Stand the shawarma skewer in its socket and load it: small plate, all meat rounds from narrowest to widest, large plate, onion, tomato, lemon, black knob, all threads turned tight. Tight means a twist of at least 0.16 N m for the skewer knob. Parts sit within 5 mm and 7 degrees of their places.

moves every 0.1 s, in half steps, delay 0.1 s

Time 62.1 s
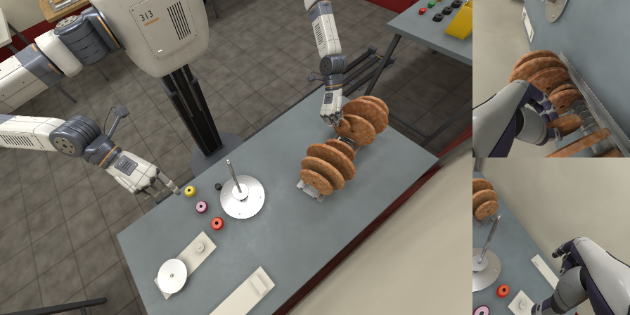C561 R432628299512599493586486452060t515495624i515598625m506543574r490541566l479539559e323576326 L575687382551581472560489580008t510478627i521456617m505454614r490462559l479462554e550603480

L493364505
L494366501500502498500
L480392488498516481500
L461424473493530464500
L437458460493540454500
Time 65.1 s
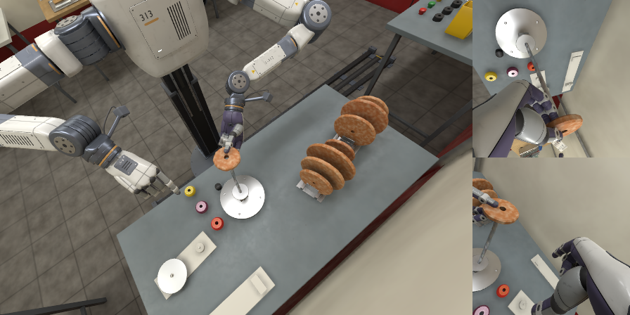C561 R432628299512599493586486452060t515495624i515598625m506543574r490541566l479539559e323576326 L476641326477487403503401513008t510478627i521456617m505454615r490462559l479462554e546611426

L500500502507500497500
L500498502509500498500
L500498502509500498500
L500502502507500497500
L500508502504500499500
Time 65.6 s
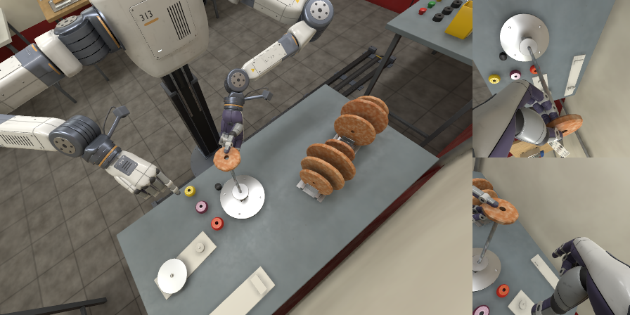C561 R432628299512599493586486452060t515495624i515598625m506543574r490541566l479539559e323576326 L476641326477493403501400507008t510478627i521456617m505454615r490462559l479462554e547608424

L500510500
L500512500502500500500
L500512500
L500512500
L500512500
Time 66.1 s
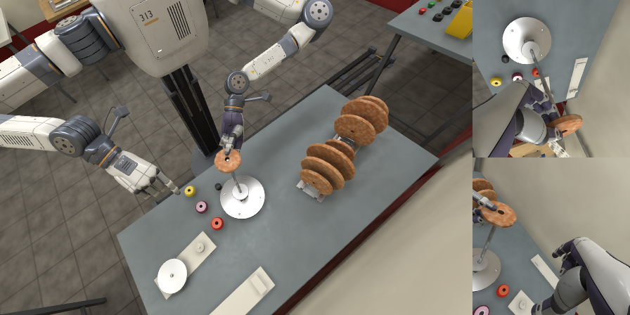C561 R432628299512599493586486452060t515495624i515598625m506543574r490541566l479539559e323576326 L476644326477495403501400505008t510478627i521456617m505454615r490462559l479462554e547608424

L500512500
L500512500
L500512500
hold
hold
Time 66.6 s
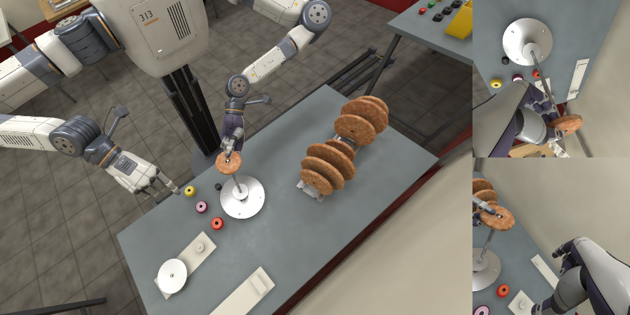C561 R432628299512599493586486452060t515495624i515598625m506543574r490541566l479539559e323576326 L476647326477495403501400505008t510478627i521456617m505454615r490462559l479462554e546610424

L500500500
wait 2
L500526500
L502554500
L500584502
L502600502
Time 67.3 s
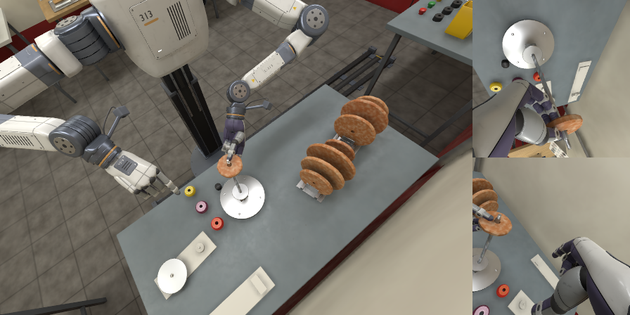C561 R432628299512599493586486452060t515495624i515598625m506543574r490541566l479539559e323576326 L476654326477495403501400505008t510478627i521456617m505454615r490462559l479462554e545614425

L500612502
L500612500
L500610500
L502610502
L500606502
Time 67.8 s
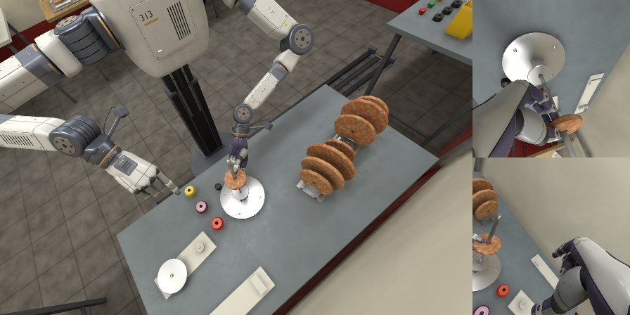C561 R432628299512599493586486452060t515495624i515598625m506543574r490541566l479539559e323576326 L476683326477495403501400505008t510478627i521456617m505454615r490462559l479462554e536629430

L500596502
L500574502
L502550500
L500524500
hold
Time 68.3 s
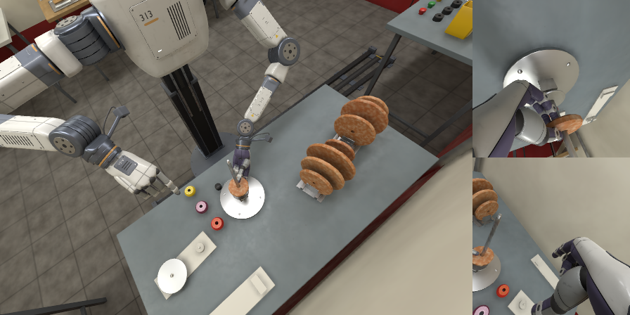C561 R432628299512599493586486452060t515495624i515598625m506543574r490541566l479539559e323576326 L476702327477495403501400505008t510478627i521456617m505454615r490462559l479462554e526641433

hold
hold
Lt503495499i500500501m500503499
Lt505522497i500496503m499494506
Lt510523497i501495504m500492507
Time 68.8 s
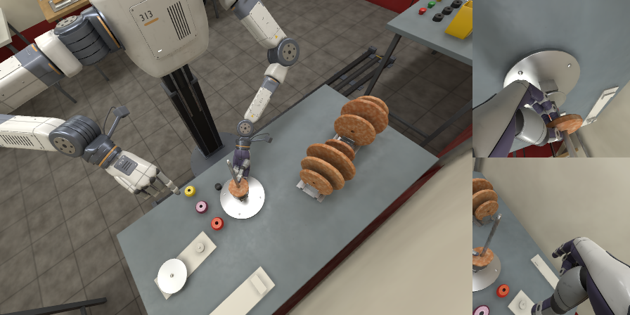C561 R432628299512599493586486452060t515495624i515598625m506543574r490541566l479539559e323576326 L476703327477495403501400505010t511479627i521455618m504454615r490462559l479462554e525641433

Lt510520497i500495504m500491507
Lt500508498i500498502m501499501
Lt494502499i500503498m500503498
Lt493501500i500506496m500504497
Lt496501500i500507496m500503498
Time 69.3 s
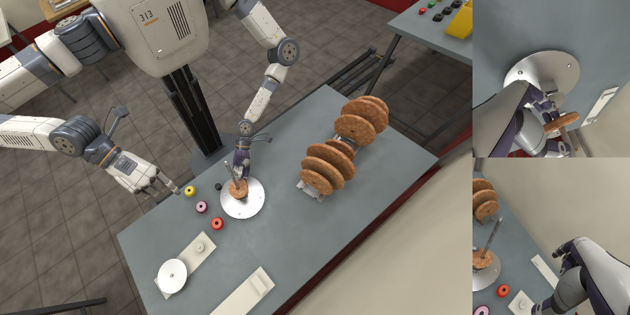C561 R432628299512599493586486452060t515495624i515598625m506543574r490541566l479539559e323576326 L476703327477495403501400505036t515501624i521450622m504449620r490462559l479462554e525641433

Lt498501500i499508495m500503498
L500498500i498508494m500503497
Li498508494m500503497
Li499507495m500502499
Li501505498m500499501
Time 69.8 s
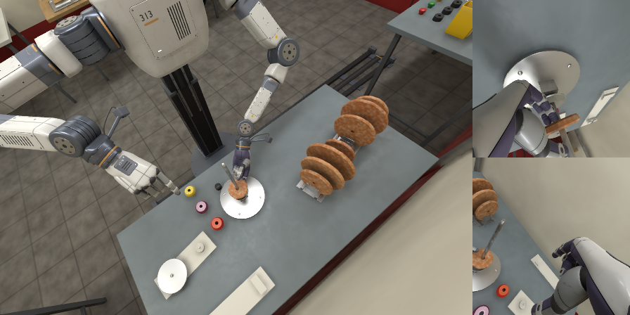C561 R432628299512599493586486452060t515495624i515598625m506543574r490541566l479539559e323576326 L476703327477495403501400505032t512501624i519456617m504452617r490462559l479462554e525641433

L501504506i501503500m500497503
L505512515i501500502
L507516526i501498503m500499501
L509514535i502496503
L513506546502496502500i501497501m500501499
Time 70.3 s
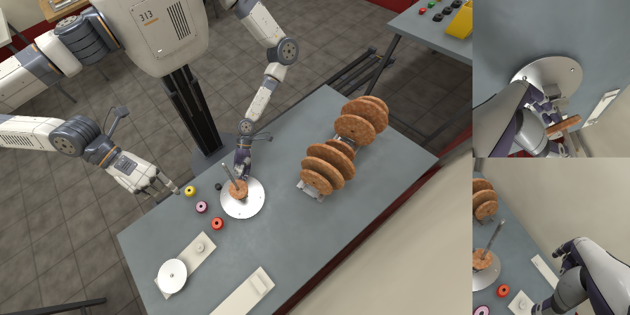C561 R432628299513599493586486452060t515495624i515598625m506543574r490541566l479539559e323576326 L477705330477495403501400505034t513501624i521455620m504450619r490462559l479462554e525642436

L519494557502490509500i499499499
L531482568507480518500t501494501i499499500m500501500
L545466571510468531500t501489501m500501501
L560456566514458540500t502488500
L568450555516454542500t502491500i500500501
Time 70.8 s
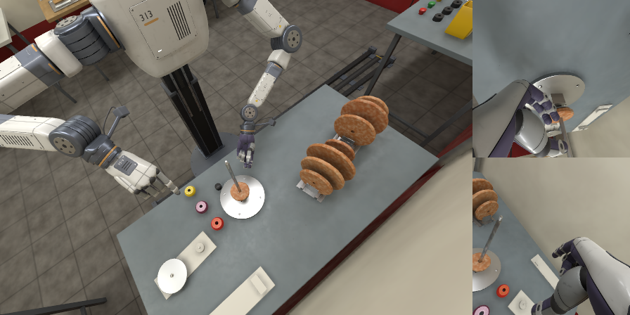C561 R432628299513599493586486452060t515495624i515598625m506543574r490541566l479539559e323576326 L486701346495499400517401500027t513494625i521453620m504451619r490462559l479462554e530640451

L572450546516454542500t501494500
L578448539516454542500
L581450533516454542500
L582452527516456540500t500499500
L583452521516456542500
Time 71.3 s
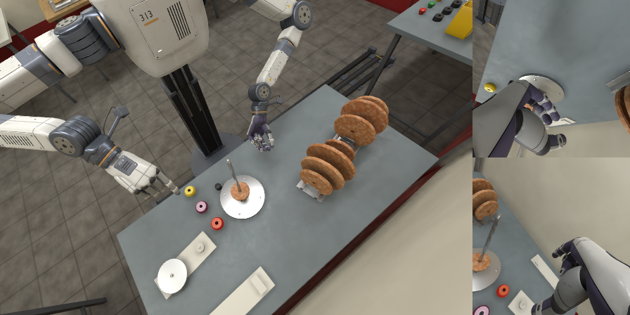C561 R432628299513599493586486452060t515495624i515598625m506543574r490541566l479539559e323576326 L507688357533520408553415500019t515486625i521453621m504452620r490462559l479462554e540628464

L584456517516456542500
L587458512516454542500t500499500
L588462510516454540500
L589466506518454542500
L589472504518454542500
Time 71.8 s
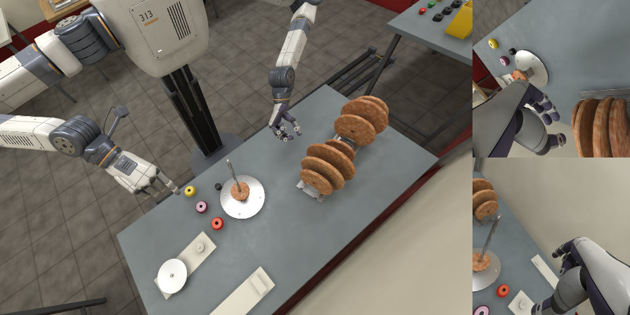C561 R432628299513599493586486452060t515495624i515598625m506543574r490541566l479539559e323576326 L530678362553549431577439516018t515486625i521453621m504452620r490462559l479462554e549613469

L586476499518456541500
L586480497518456541500
L587486494518454542500
L584492491518454542500
L580502488518454542500
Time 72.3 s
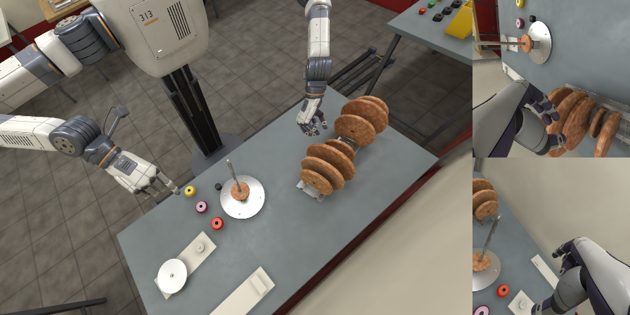C561 R432628299512599493586486452060t515495624i515598625m506543574r490541566l479539559e323576326 L553674362551578463584465542018t515485625i521453621m504452620r490462559l479462554e553605466

L577510485518454541500
L575524485518454541500
L567538483517456538500
L554548485515462534500
L535550487511470525500
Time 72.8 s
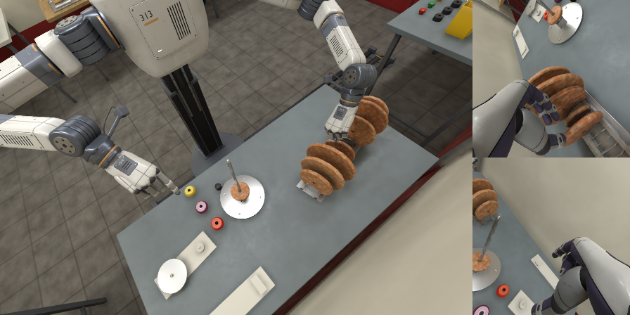C561 R432628299512599493586486452060t515495624i515598625m506543574r490541566l479539559e323576326 L571681359527596494570484569018t515485625i521453621m504452620r490462559l479462554e552608453

L518540493507482514500
L506520499503492505500
hold
hold
hold
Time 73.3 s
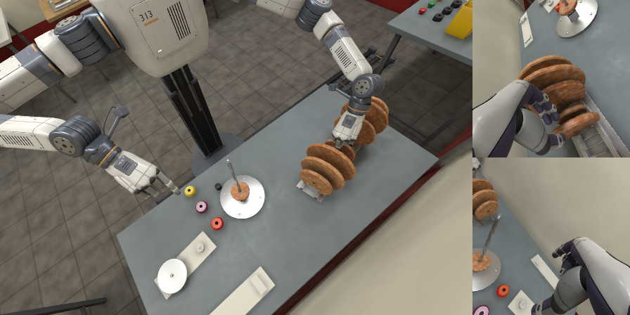C561 R432628299512599493586486452060t515495624i515598625m506543574r490541566l479539559e323576326 L574687358518598501564487576018t515485625i521453621m504452620r490462559l479462554e550612444

L502518498
L505532497
L505540497
L505538497
L504538499
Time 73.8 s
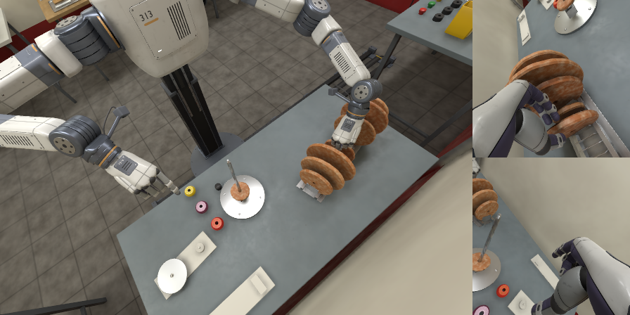C561 R432628299512599493586486452060t515495624i515598625m506543574r490541566l479539559e323576326 L575693358519598501564487576018t515485625i521453621m504452620r490462559l479462554e549615441

L503534496
L502522498
hold
hold
hold
Lt500480500i499506495m501511491
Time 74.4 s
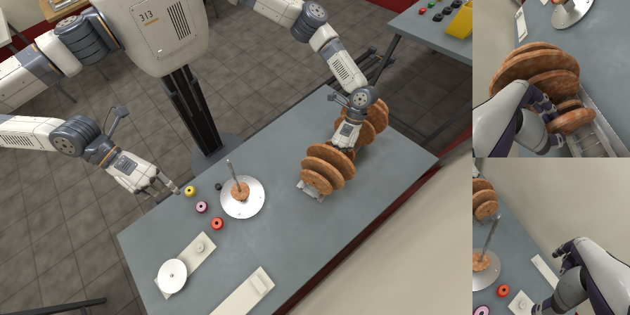C561 R432628299512599493586486452060t515495624i515598625m506543574r490541566l479539559e323576326 L575699358519598501564487576018t515485625i521453621m504452620r490462559l479462554e546618438

Lt500478500i499508494
Lt500478499i499508494m501509491
Lt499475497i499512491m500512489
Lt498471495i498513491m500514488
Lt497465492
